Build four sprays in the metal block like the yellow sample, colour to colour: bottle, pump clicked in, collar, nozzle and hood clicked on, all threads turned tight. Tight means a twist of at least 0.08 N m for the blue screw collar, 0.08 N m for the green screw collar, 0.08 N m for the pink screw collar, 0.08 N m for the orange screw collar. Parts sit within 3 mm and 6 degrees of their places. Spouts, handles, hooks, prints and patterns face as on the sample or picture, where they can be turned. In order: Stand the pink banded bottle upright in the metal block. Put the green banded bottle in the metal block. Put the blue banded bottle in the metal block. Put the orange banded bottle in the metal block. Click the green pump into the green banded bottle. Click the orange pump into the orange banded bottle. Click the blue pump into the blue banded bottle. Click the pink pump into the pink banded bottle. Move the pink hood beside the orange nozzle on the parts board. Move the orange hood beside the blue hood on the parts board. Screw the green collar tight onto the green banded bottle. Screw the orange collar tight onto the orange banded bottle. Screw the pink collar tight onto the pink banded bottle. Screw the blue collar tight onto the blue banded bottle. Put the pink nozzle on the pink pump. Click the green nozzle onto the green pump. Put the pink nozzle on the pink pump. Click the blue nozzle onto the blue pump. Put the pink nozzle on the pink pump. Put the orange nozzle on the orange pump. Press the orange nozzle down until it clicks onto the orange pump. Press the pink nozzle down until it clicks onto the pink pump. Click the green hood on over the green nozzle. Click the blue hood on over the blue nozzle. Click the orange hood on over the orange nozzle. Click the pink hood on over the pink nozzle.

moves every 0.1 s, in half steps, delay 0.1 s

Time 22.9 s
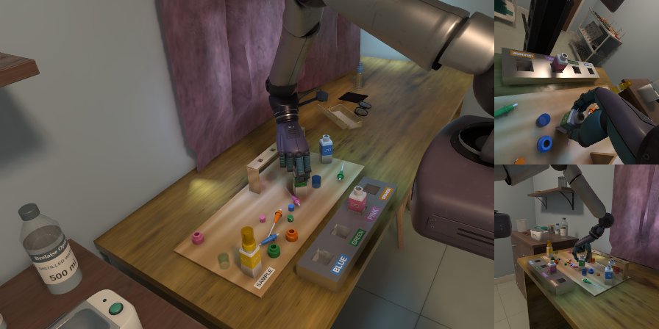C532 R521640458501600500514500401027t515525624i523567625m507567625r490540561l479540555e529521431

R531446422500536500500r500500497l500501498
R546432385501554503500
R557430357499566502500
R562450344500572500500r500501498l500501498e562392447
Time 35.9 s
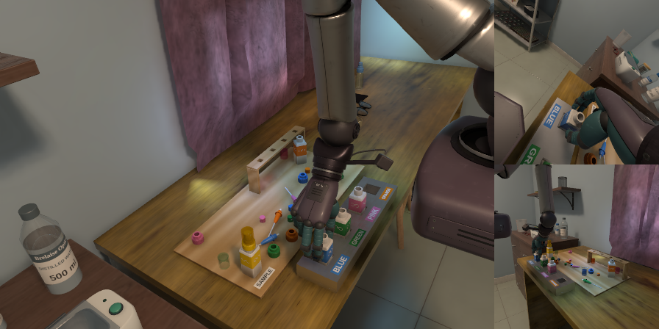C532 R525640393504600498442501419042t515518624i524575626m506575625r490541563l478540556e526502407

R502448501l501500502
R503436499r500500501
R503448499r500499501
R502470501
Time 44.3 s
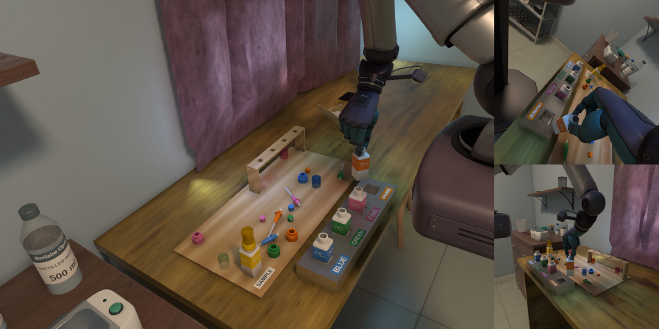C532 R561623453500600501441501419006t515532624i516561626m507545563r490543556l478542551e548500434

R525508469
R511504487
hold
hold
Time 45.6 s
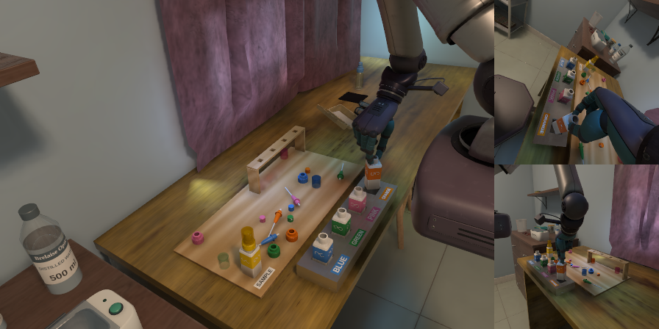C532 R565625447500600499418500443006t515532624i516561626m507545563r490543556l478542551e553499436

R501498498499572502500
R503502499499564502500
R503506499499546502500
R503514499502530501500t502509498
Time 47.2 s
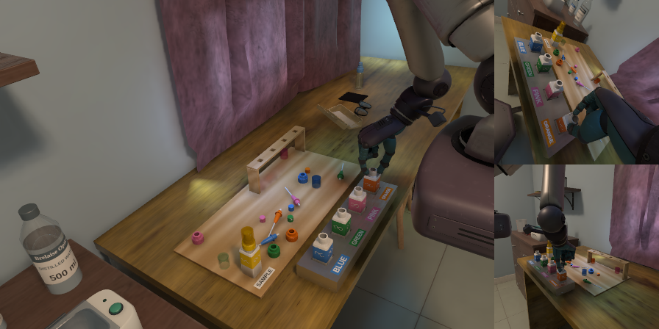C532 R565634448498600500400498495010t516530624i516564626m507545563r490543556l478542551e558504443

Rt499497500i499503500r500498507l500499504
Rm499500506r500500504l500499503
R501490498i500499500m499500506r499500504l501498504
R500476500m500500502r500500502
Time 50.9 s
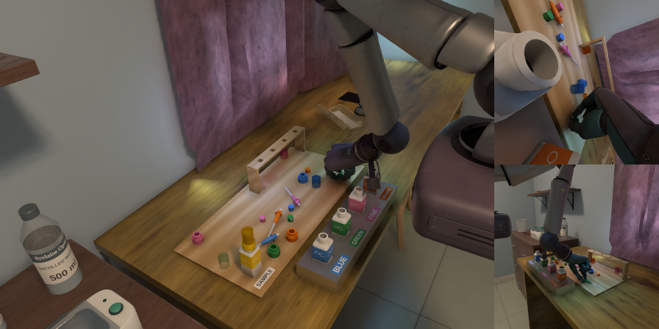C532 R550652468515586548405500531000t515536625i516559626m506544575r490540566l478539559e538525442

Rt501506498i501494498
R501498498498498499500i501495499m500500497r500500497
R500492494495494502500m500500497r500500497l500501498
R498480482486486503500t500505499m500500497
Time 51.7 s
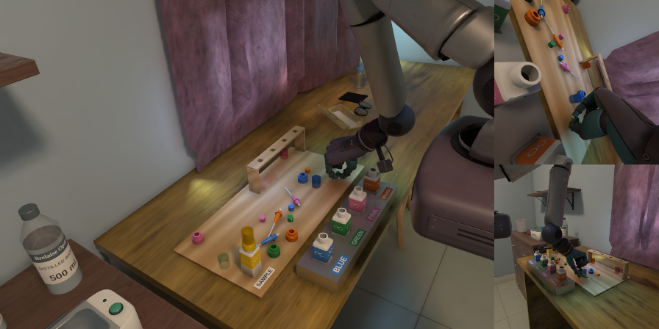C532 R548646461504594534401500511000t515537625i516559625m507544569r490541561l479540555e545515443

R490420427439436495500t501506498i501494498m500500499e483436435
R488416422436432488500t501507498i501493498m500500498r500501499l500500499e467452431
R486414417433428480500t501508498r500501498e463462431
R486412417436426472500i501492498m500500498l500500498e458474432
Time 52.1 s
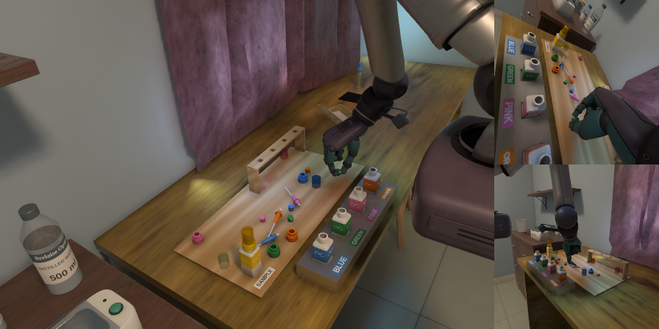C532 R545632447499600501404499473000t515537624i516559625m507544568r490541560l478540555e546502433

R484412416439426465500m500500498r500501498l500501498
R480412415442428457500
R477414411446428451500m500500498
R475418411452428447500
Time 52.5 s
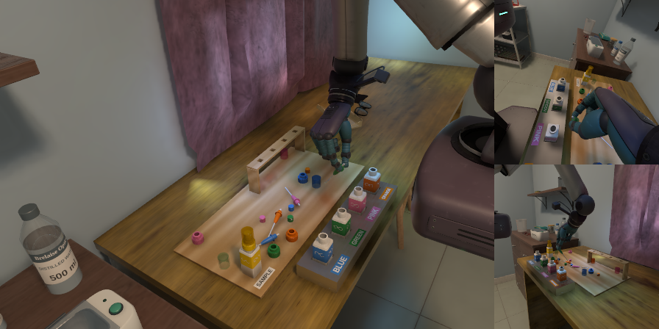C532 R542617432525592471424500435000t515537625i516558626m507544566r490542558l478541552e538499422

R474434408457428444500
R475456411465430443500
R479488423474442451500
R485512440483456461500
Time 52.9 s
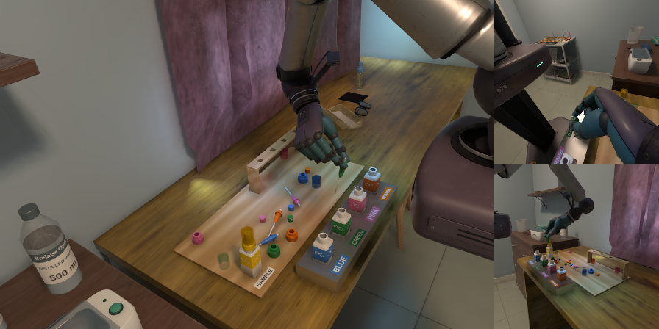C532 R539606417565570470457501410000t515537625i516558626m507544564r490542558l478541552e527502408

R494520465490474477500t501506498i500495498m500500501
R500514483t501505498m500500502r500499501l501499501
R501506496
Rm500500502r500499502l501499502
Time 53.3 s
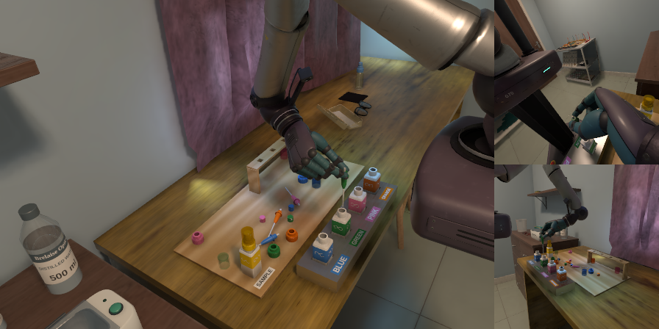C532 R538608411578559477472500404000t515537625i516559625m507544566r490542558l478541553e520509402

Ri501496499
hold
hold
hold
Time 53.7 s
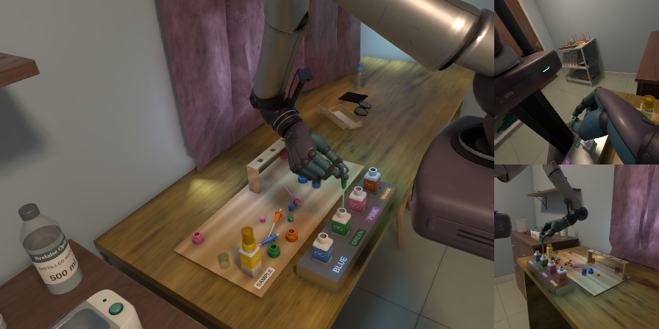C532 R538609411578559477472500404000t515537624i516559625m507544567r490541560l479540554e519510402

hold
R504498501
hold
R506500502
R504500501
hold
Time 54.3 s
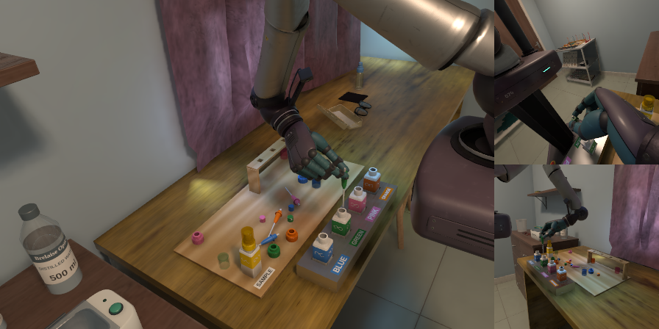C532 R538609411578559477472500404000t515537624i516559626m507544567r490541560l479540554e519510402

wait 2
R501502503
R501510503
R501522503
R501538503
R501552503
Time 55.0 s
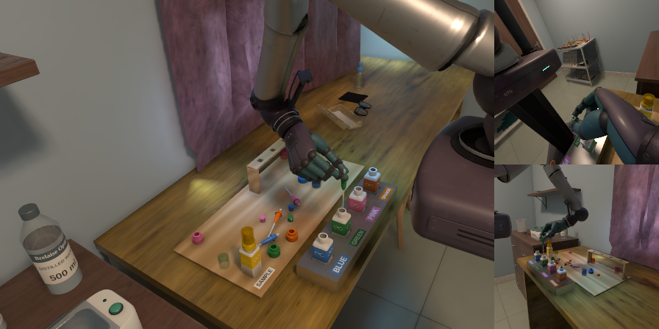C532 R538610412578559477472500404000t515537624i516559626m507544567r490541560l479540554e519511403

R502562501
R503566499
R504566500
R504562501
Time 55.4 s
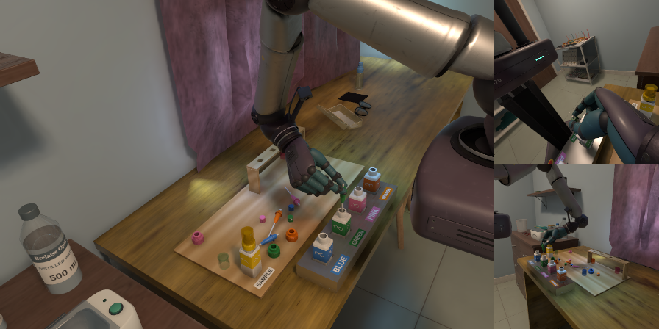C532 R538620412578558477472500404000t515537624i516559626m507544567r490541560l479540554e515519406

R502552501
R502538501
R502522501
hold
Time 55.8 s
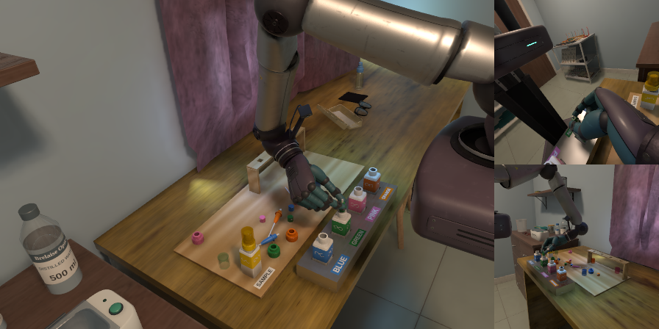C532 R538630412578558477472500404000t515537624i516559626m507544567r490541560l479540554e513527408

hold
hold
R503500499t501505499i500494498m500500501
R503502499t502506499i501493498
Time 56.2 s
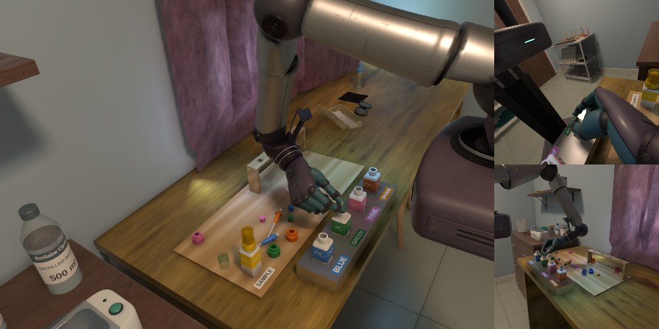C532 R538631412578559477472500404000t515537624i516559626m507544567r490541560l479540554e513528408

R503508499t502507499m500500499r500500499l500500499
R502514501i501493498
R504516501t500507498r500501498l500501499
R504516501t499509497i501492497m500500498l500501499
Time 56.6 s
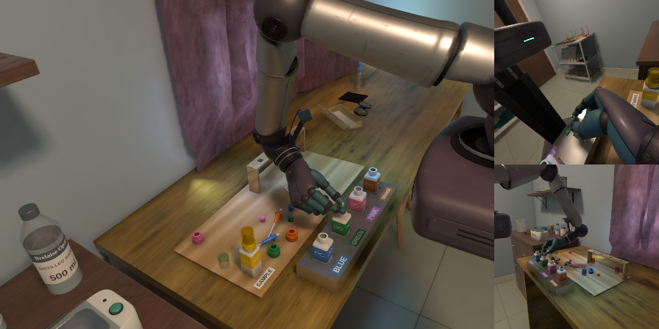C532 R538632412578558477472500404000t518537625i516558625m507544567r490541559l479540554e512529408

R504514501t497510497i501490497m500501498r499501498l500501498
R504512501t497511496i501489496m500500497r499501498
R504504501502498501500t498514495i501488496m500501498
R504494501t498515495i501487496
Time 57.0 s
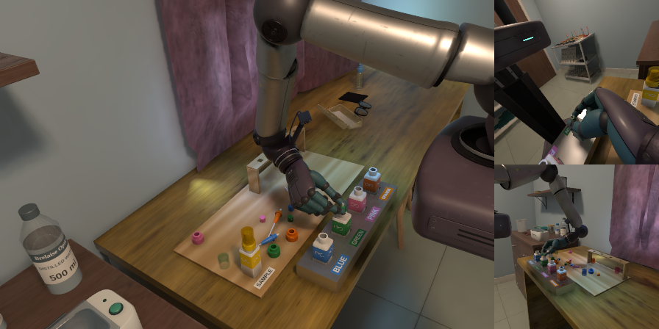C532 R538632412578558477472500404000t518537625i517558625m507545564r490543557l478541552e512530408

R504482501i502486495
R504472501t499515495r500500499
R504472500t501513496i502487496l500500499
Rt501508497i501492497m500500499
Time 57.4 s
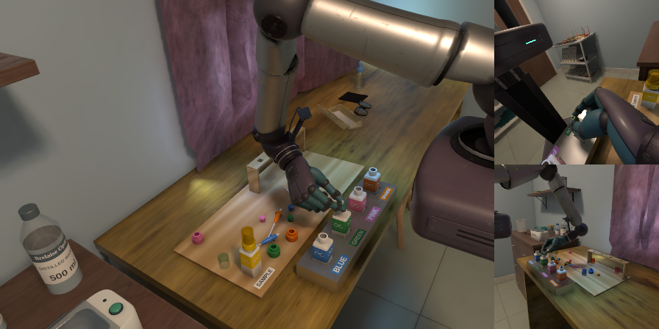C532 R538629412578558478472500404000t516538625i516558625m507545563r490543556l478541552e513527407

Rt501507498i501493498m499500500
Rm500499501r500500501l501500501
Ri501493498
Rm500499502
hold
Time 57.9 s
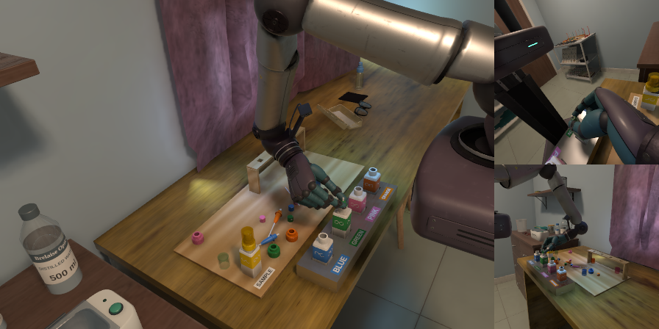C532 R538628412578558478473500404000t516537625i516559626m507544564r490542557l478541552e513526407

hold
R502506501
R502514501
R502520501
R502520501
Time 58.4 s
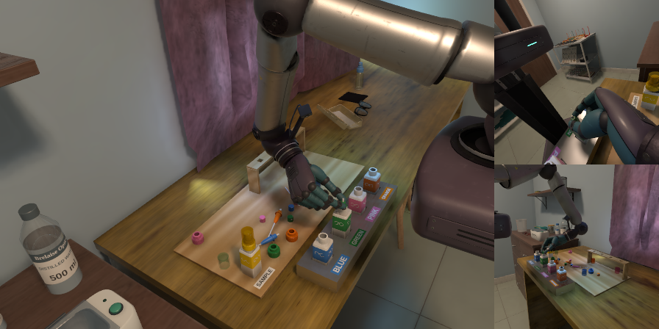C532 R538629412578558478473500404000t516537625i516559626m507544565r490543557l478541552e513526407

R502514501500502500500e501510513
Rt502506498i501495498r500500501l500500501e502506512
Rt500502499i500498499r500500501l500500501
R502498501t500499500i500501500r500500499l500500499
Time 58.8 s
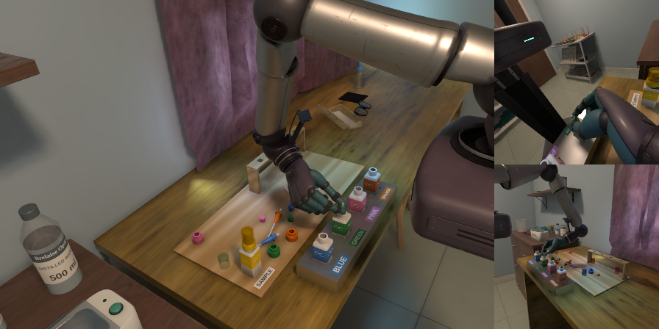C532 R538632412578558477472500404000t517537625i516559626m507544565r490543557l478541552e513528409

R499486504501506503500t499496500i499503500r500500499l500500499
R494474510502514505500t499495500i499505500
R480464524504538510500t499491500i499508500m500500502r500499504l500500503
R465464540507562514500t499494500i499504500m500501504
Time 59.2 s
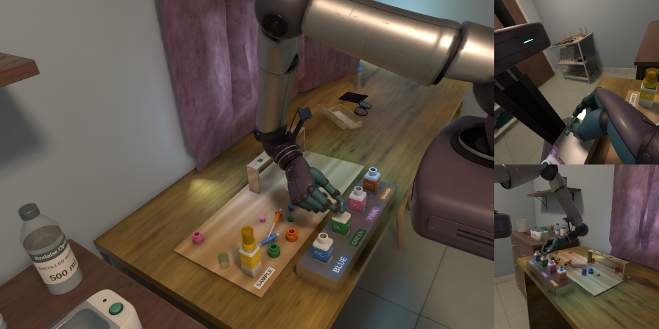C532 R537630412577559475469501405004t516534625i516561625m506544565r490542557l478541552e513527409

R453474553510584517500m500500505r500499503l500499503
R447490558514598519500i500499500m500500504r500498504l501497504
R444510560519604518500l501498503
R442530559521606517500t500502500m500499504r500499505l501499504
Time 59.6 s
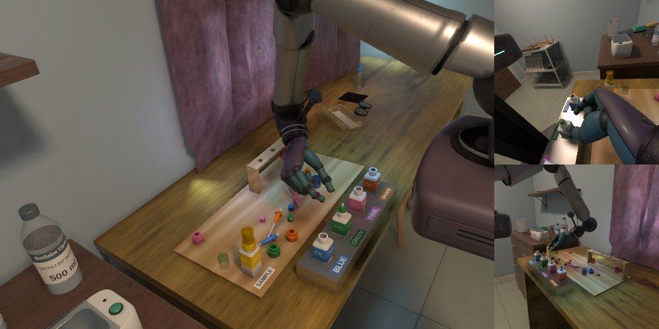C532 R529626419555567450432501427012t515528625i515566626m507544570r490541561l478540555e521520419

R441548556525606514500i500498500m500500502r500500502
R442560554526606510500m500500502r500500502
R441564552526604504500m500500502
R445564547526600500500r500500501
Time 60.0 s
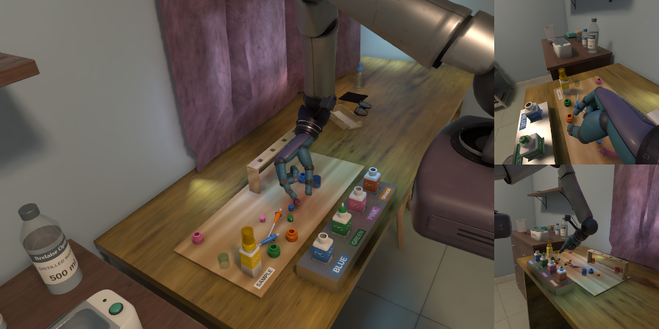C532 R517633428512578439402500480010t515530625i515565626m507544573r490540565l479539559e528518428

R455554538522582498500
R470540527517562496500
R483524515510536497500
R494512504505518498500
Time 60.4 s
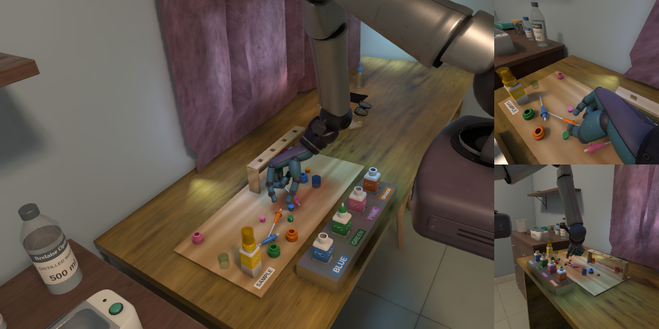C532 R507643436484585450405500531009t515530625i515564626m507543574r490540566l479539559e530518430

R498504499
hold
hold
hold
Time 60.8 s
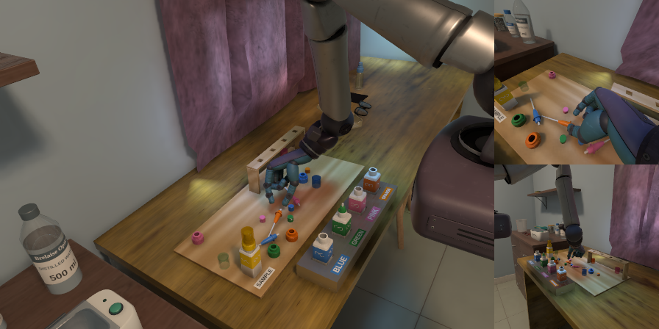C532 R506644437481586453408500538009t515530625i515564626m507543574r490540566l479539559e529518430

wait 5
R503502499
R503506499
R503516497
R503528499502498501500
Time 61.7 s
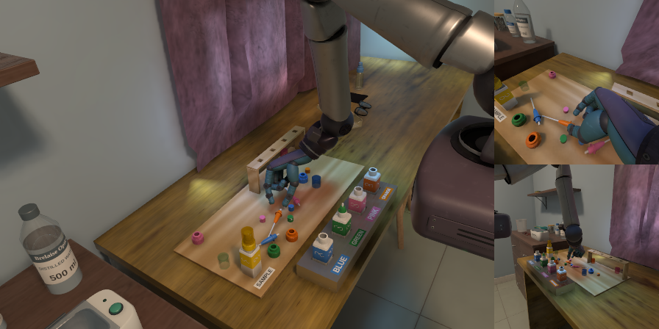C532 R506645437481586453408500538009t515530625i515564626m507543574r490540566l479539559e529519430

R503536499
R503536499
R502528501500500500500
R503518499t500506500i501494500
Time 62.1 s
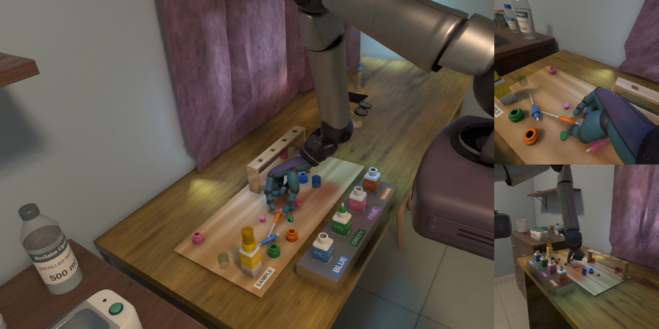C532 R506650437481587454407500537009t515530625i515564626m507543574r490540566l479539559e528524432

R502508501
R503502499500502500500t500506500i501494500
Rt499506500i500494500
Rt499507499i500494500
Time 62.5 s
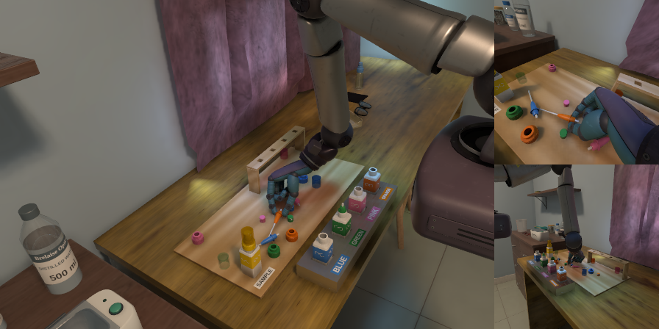C532 R506652437481587454407500537003t516534625i516559626m507543575r490540566l479539559e528526433

Rt499505499i500497499
Rt500508497i501493497m500500498r500501498l500500499
Rt500509496i501492496m500500497r500500497l501500497
Rt500512497i502490497
